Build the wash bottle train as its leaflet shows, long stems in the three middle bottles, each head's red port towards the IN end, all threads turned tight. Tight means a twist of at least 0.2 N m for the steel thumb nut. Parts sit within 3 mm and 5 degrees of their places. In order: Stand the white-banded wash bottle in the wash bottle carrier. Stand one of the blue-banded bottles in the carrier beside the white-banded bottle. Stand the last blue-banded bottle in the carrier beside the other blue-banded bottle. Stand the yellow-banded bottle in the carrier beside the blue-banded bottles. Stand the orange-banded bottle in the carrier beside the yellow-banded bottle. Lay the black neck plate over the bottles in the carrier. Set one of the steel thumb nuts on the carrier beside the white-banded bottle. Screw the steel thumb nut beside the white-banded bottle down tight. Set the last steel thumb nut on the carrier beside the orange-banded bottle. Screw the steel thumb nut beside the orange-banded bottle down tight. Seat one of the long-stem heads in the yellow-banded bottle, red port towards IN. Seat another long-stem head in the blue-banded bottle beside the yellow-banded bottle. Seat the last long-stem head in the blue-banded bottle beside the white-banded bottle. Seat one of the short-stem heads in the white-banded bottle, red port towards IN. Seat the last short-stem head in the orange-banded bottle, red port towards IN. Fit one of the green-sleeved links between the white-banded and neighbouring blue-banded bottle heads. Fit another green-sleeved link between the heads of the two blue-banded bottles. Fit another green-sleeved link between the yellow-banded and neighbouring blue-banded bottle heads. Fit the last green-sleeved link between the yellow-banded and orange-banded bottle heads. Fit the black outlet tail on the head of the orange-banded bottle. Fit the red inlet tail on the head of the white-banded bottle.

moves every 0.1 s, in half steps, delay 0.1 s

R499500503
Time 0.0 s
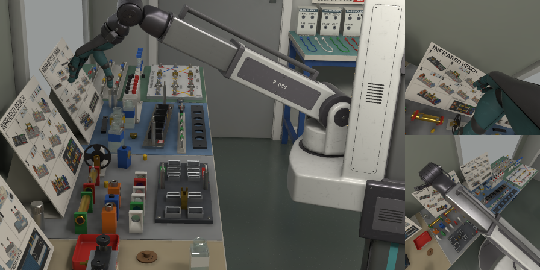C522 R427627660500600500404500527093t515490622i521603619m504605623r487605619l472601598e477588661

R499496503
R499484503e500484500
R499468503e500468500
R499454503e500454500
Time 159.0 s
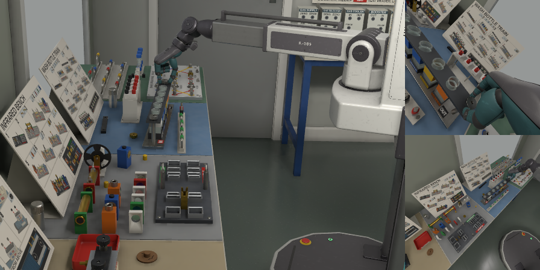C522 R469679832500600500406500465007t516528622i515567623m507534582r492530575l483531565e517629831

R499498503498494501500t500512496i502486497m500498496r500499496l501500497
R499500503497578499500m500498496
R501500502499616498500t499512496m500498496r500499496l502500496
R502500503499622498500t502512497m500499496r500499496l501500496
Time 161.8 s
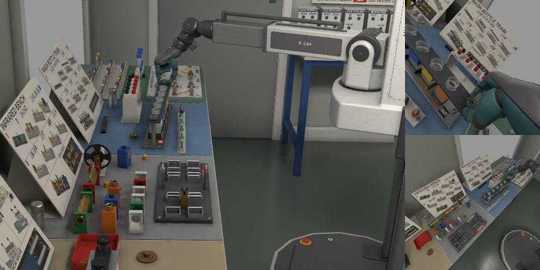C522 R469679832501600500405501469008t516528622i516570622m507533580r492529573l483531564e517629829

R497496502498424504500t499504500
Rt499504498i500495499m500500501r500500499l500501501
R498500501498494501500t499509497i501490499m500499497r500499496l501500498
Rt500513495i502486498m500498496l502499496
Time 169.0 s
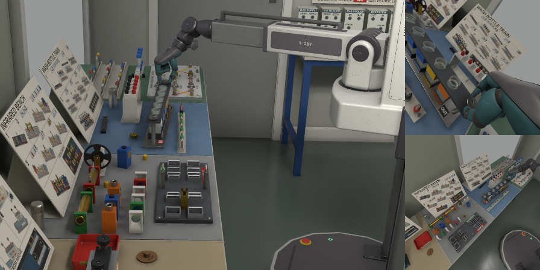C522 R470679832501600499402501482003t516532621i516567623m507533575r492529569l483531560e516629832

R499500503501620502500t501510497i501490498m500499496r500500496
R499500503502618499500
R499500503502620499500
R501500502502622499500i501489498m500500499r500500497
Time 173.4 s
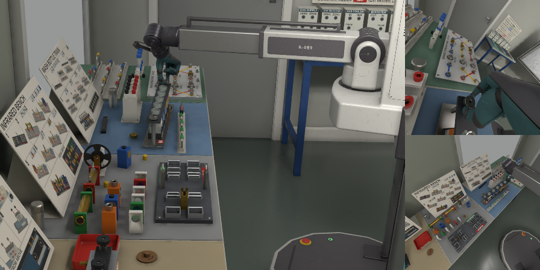C522 R470679832498600500557501582005t517529622i516567623m507533570r493529565l483531556e485629800

R500502504499416498500t501502500i499502500r500501500
R501502502499382498500t501501500i500502500r500501500
R501500502500376500500
R501502502498376501500i501500500r500500499
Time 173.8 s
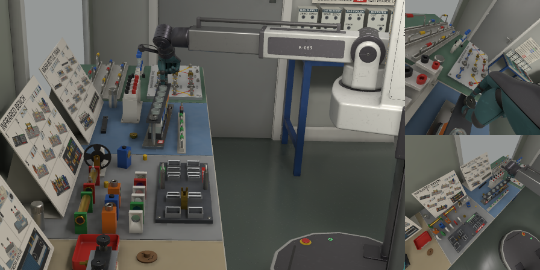C522 R470679832500600499504501600006t520530622i515570623m507533570r493529565l484531556e493629798

R501502502499376503500i500499500
R501500502499374503500t498500500i500498500
R500500500499376503500
R498500501499380506500i500497500
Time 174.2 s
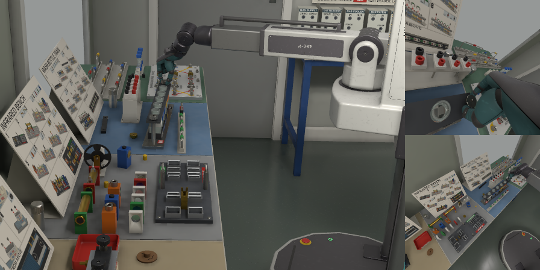C522 R470680832502600499425502566006t519531621i515571623m507533570r493529565l484531556e514629806

R497500502499380506500i500496500
R498500504498378504500
R497500502498376504500t496500501i500499500m499504517r499502513l499502514
R498500501498376504500t496502501
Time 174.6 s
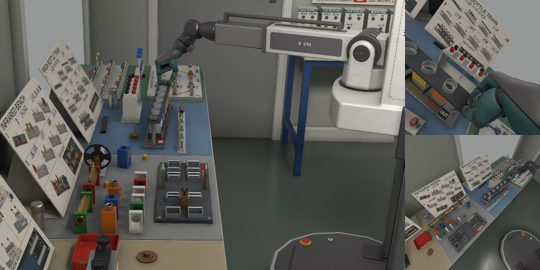C522 R470680832501600500401501486005t519531621i515569623m507533571r493529565l484531557e519629825

R497500502498390504500t497501499i501495499m499503513r499502510
R496500505497434502500t497506498i501490499m500501501r499501500l500500502
Rt498510496i501486497m500498496r500499496l501499496
R498500501498496501500i501488498
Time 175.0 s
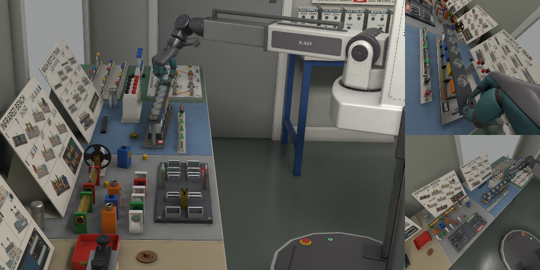C522 R470679832500600500427500431005t518530622i516566623m506536585r491531577l482532569e509629841

Rt498511497m500498496r500499496l502499496
R497500502498510501500t499514495i502486497m500498496r500499496l501500496
R497500502500540500500t499515495i502485497m500499496r500499496l501500496
R498500504500570500500t499516494m500499496r500499496l501499496
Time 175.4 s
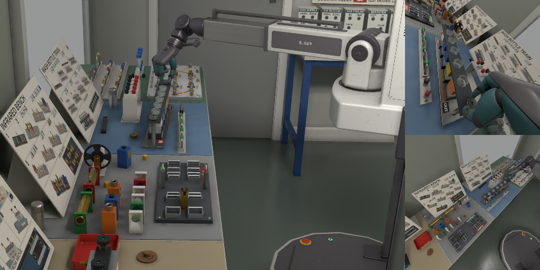C522 R470679832500600499424499435003t518531622i516564623m506533580r492529572l483531563e509630841

R498500504500584500500t499515495i502486497m500499496r500499496l501500496
R500500504501578502500m500499496r500499496
R500500504501558502500i502485496m500499496r500499496
R500500504501540502500m500499496r500500496l500500498
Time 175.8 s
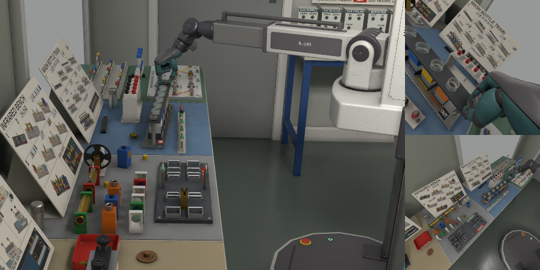C522 R469679832500600499401499485002t517531622i516564623m507532575r492528568l484531558e518629830

R500500504500530500500
R500500504502528499500m500500497r500500497
R500500504502528499500
R502500506502536499500
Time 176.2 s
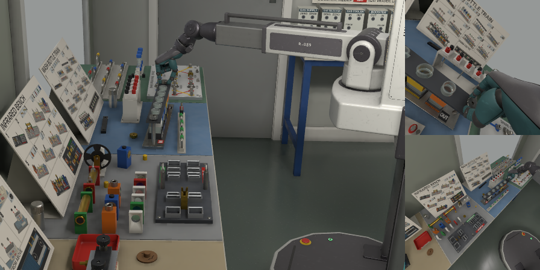C522 R469679832500600499400500507001t517532621i515565623m507532571r492528565l484531556e520629823

R502500506500556500500
R503500505500576500500
R503500505502584499500
R503500505501586497500
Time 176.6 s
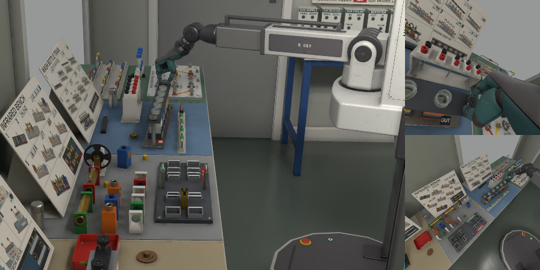C522 R469680832499600498413500549001t518533621i515566623m507532571r492528565l484531556e519629814

R505500504501586497500
R505500504501586497500
R505500504501586497500
R501500502500468500500
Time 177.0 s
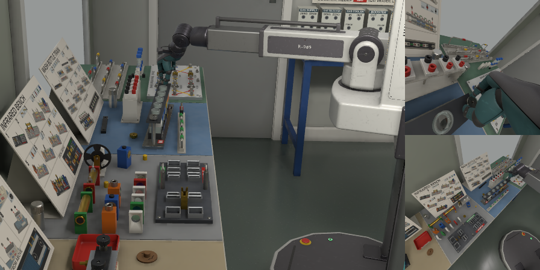C522 R469680832499600498457501590001t519533621i515566623m507532571r492528565l484531556e511629803

hold
Rt496511496i503482496m500501499r500501498
hold
hold
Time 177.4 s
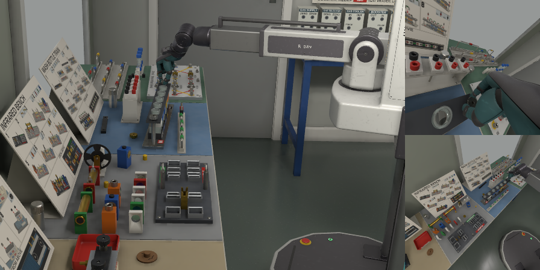C522 R469680832499600498439500579000t521534621i516565623m507532570r492528565l484531556e513629805

hold
hold
R501498502t496509497i501487497
Rt499503499i501496499r500500499
Rt501500500i500501500r500500501
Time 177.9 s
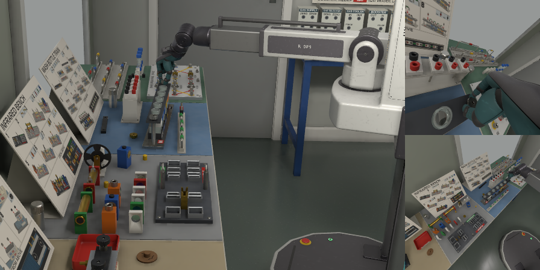C522 R468680832499600498439500579001t520533621i516565623m507533570r492529564l484531556e513629805

Rt501500500r499500500
Rt500499500i500501500r500500499
Rr500500499
Rt499497499i500502500
Rt497494500i499504500m500500504r500500503l500499503
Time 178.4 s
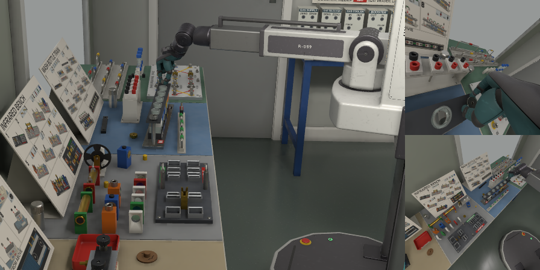C522 R469679832499600498439501579004t521531622i516567623m507533570r492528565l484531556e513629805

Rt496494500m500501505l499500508
Rt496496501i499502500m500502511r499502509l499500507
Rm500501506l499502510
Rt498499500m500501504r499501505
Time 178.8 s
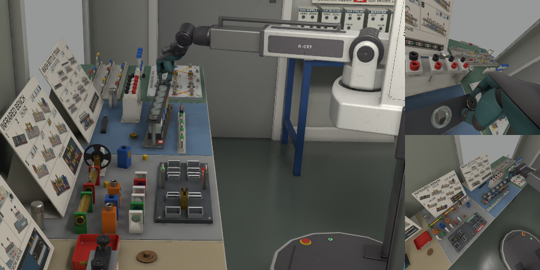C522 R469679832499600498439501579012t517525622i515571623m507533575r492529569l483530562e513629805

Rm500501506r500501503
Rt499500500r500501503
Rl500501502
R499500503500492500500t500501500m499502504l500501503
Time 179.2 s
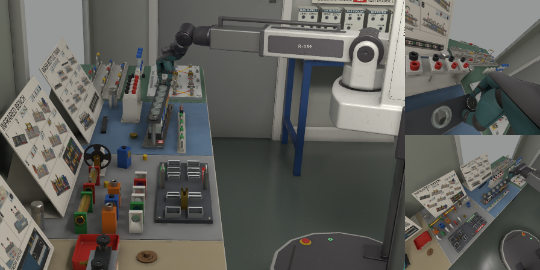C522 R469679832499600498439501579013t515524622i515571623m507535583r492531576l482532568e513629805

R503498505502454499500t500502500
R507498507503412501500t501507498i501494499m500501500r500500498l501500500
R507496507501390502500t500501500i500499500m500500501r499500500l500500501
R503498505501384502500t500504499i500497500m500500499r500500499l501500500
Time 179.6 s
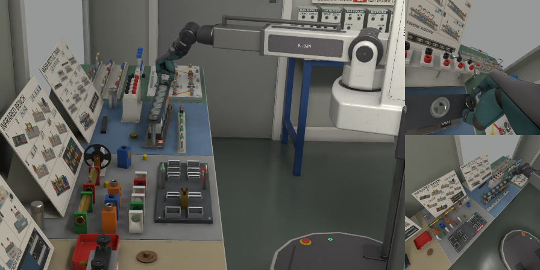C522 R469679832500600499417501556011t515527622i515570623m506536587r492531578l482532570e518629811

R499498503499382503500t500508498i501491499m500499496r500499496l501500497
R497500502499382503500m500498496l502499496
R498498501498384501500t501510497i502487498m500498496r500499496
R499498498498392501500t501510496i502487497m500498496r500499496l502500496
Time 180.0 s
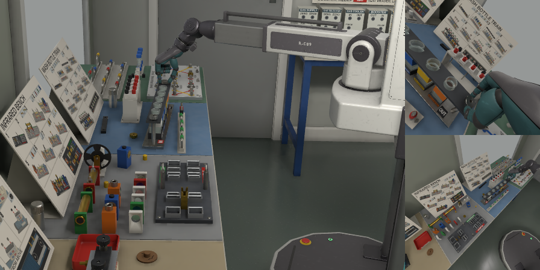C522 R470679833500600501403500476005t516532620i515568623m506535583r492531575l482532567e518629830

R498498501496430500500t501513496i502485497m500498496r500499496l501500496
R500498500497472499500i502485497m500499496r500499496
Rt501514496m500499496r500499496l501499496
Rm501499496r500499496l501500496
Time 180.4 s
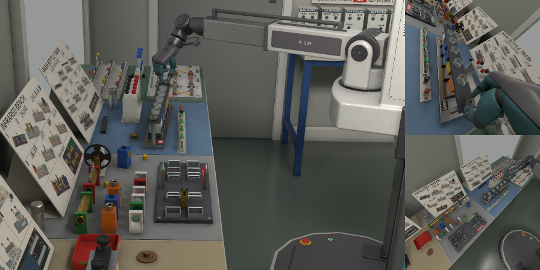C522 R469679833499600500428499431003t516532621i515567623m506533579r492530571l483531563e509629842

R500500500499506498500m501499496r500499496
R500500500499534498500m500499496r500499496l500500497
R500500500500566500500
R500500500500582500500m500500497r500500497
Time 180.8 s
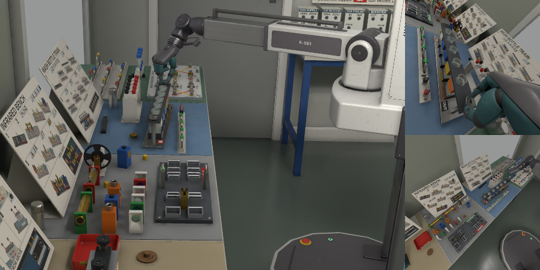C522 R470679833500600500422500438002t515532621i516567623m507532574r492528567l483531558e511629840

R501500502500588500500
R501500502500588500500
R501500502501588502500t503513495m500500498r500501498
R499500503501586502500
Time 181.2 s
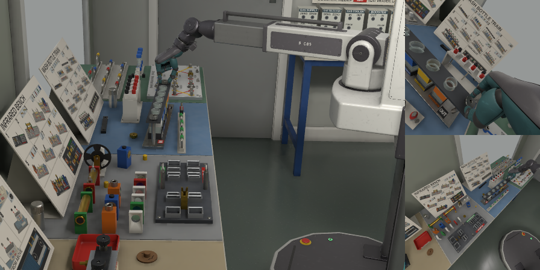C522 R470679833500600499400500494002t515533621i516567623m507532572r492528565l483531557e519629827

R499500503501586502500
R499500503502586499500
R501500502502586499500
R499500503500588500500
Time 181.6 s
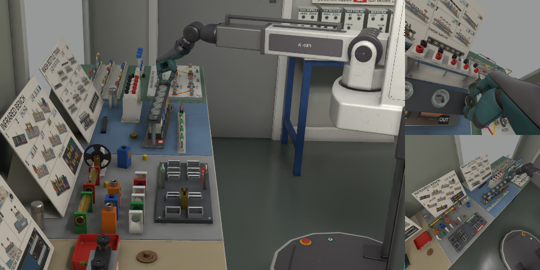C522 R470679833500600499415500553002t517532621i516567623m507532570r492529564l483531557e519629812

R500500504500586500500
R500500504502586499500
R501500502502586499500
R502500503502588499500
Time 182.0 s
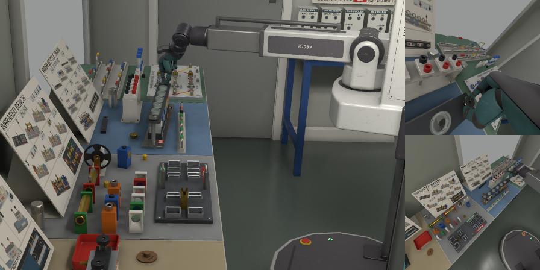C522 R470679833499600499462500592003t517531621i516566623m507532570r492529564l483531557e509629802

R500500504499586498500t499515495i501487497
R500500504499586498500
R502500503499586498500
R502500503499586498500
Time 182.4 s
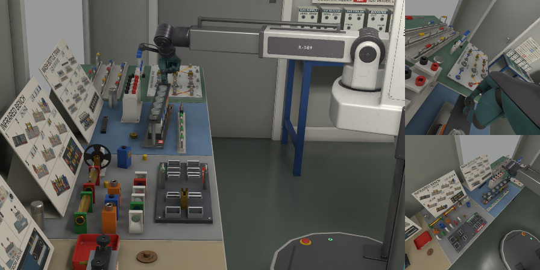C522 R470679832498600500523500597003t516530621i516564622m507532570r492529564l483531557e492629799

R502500503498580497500i502490498
R502500503498552497500
hold
Rt503516494
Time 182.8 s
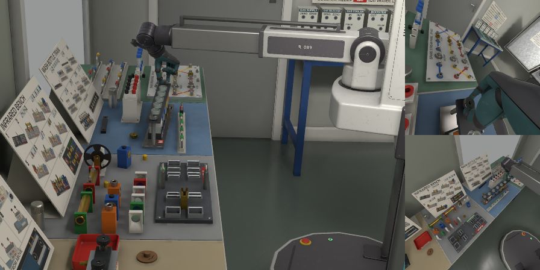C522 R470679832499600501569500572004t514529621i517564623m507532570r492529564l483531557e478629803

hold
hold
R502500503t504517495i500490498
R501498502500500500500t503513496i500493498
Rt501504499i500498500
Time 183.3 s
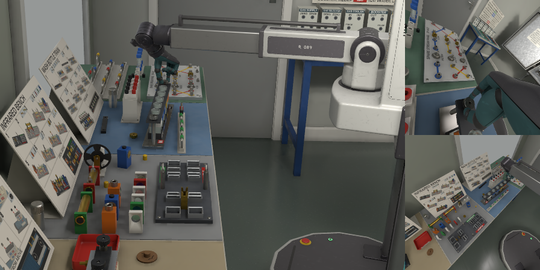C522 R470679832500600500570500571004t515529621i517564623m507532570r492529564l483531557e477629804

Rt499500500i501500500r500500501
Rt500499500i501500500r500500501
Rt499500500i500501500r500500499
Rt500500499r500500499
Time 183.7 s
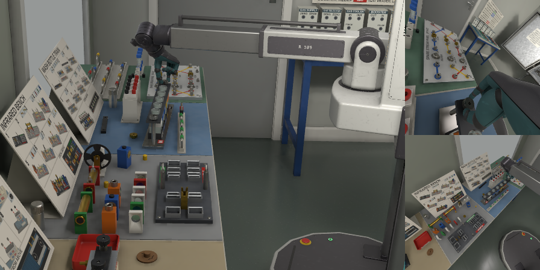C522 R470679832500600501571500571007t515527622i517565623m507532570r493529565l483531557e477629803

Rt500499499i500502500
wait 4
Rt500500501i499501500m500501505r500500503l500500502
Rt500499501i499502500m500502510r499501507l500500505
Ri498503500m499503513r499501505l500501510
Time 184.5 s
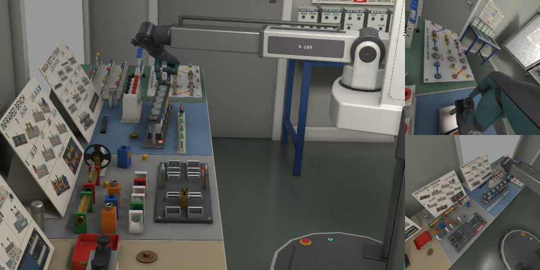C522 R470679832500600501570500571009t515525621i517567623m507533573r493529566l483531558e478629804

Rm499503510r499500503l500501506
Rm499502507r499502507l500501504
Ri500501500m500501503l500501502
Rm500501502r500501503l500501502
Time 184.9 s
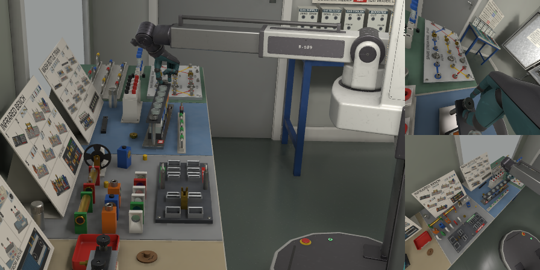C522 R470679832500600501570500571013t514524622i515570623m506536585r491530574l482531565e478629804

Rr500501502l500501505
hold
Rm500500501l500501502
R500500500500492500500t501501500i500499500l500500502
R501502502498450501500
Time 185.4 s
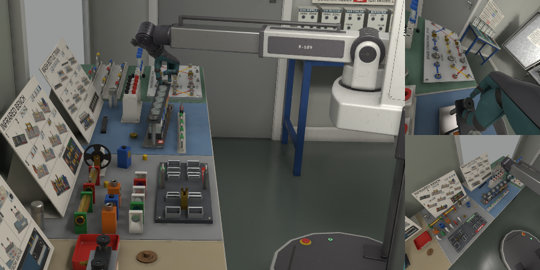C522 R470679832500600501570500571014t514524622i515570623m506536586r491532578l482532569e478629804

R502502503498406501500
R503500505500382500500
R502498503501376502500
R501500502501376502500
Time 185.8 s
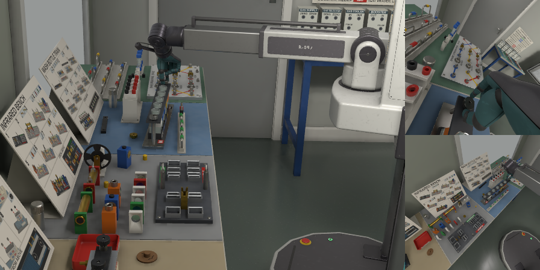C522 R470679833500600499522501598013t515525622i515569623m506536587r491532578l482532570e492629799

R500500500501376502500
R499500503499376503500
R499498503499378503500
R499498503500380504500
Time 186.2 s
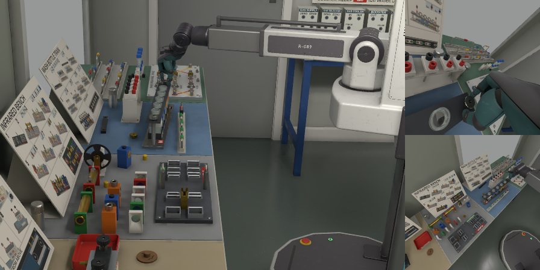C522 R470679833501600499437501578013t515525622i515569623m506536587r491532578l482532570e513629806

R499498503500380504500
R499500503499380503500
R498500501497378502500t500501500i500497500
R498498501497376502500t500505500
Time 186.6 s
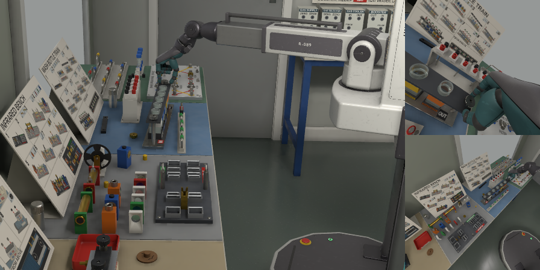C522 R470679833501600501400501503013t515525622i515570623m506536587r491532578l482532570e520629824

R497498502497382502500
R498498501497422502500t499505500
R499498503498466501500t499504500
Rt500504499i501493499m500500499r500499499
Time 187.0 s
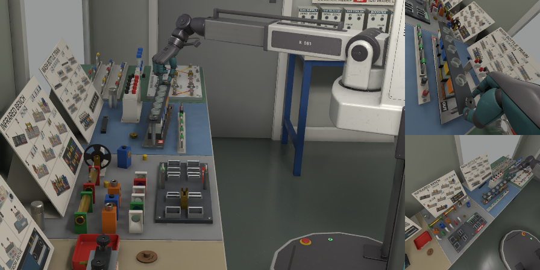C522 R469679833499600500426499433008t515529622i515568623m506536587r491532578l482532570e510629841

Rt502510497i502487498m500499496r500499496l501500497
R500500500499504498500t502515494i503480496m500498496l502499496
R500500500499532498500m500498496r500499496
R501500502499564498500t502516494i503481495m500498496r500499496l502499496
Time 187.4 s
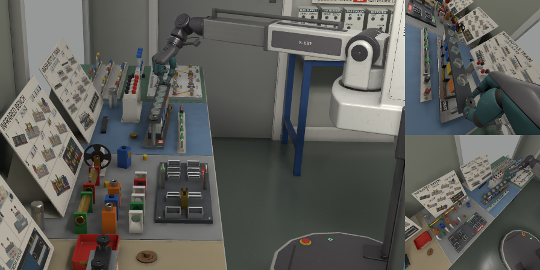C522 R469679833499600500427499431005t515531622i516566623m506535584r491531576l482532568e509629841

R502500503500582500500i502483496m500498496r500499496l501499496
R502500503500586500500t503517494m500499496r500499496l501499496
R502500503500588500500m501499496r500499496l501499496
R502500503501588502500t503516495m501499496r500499496l501500497
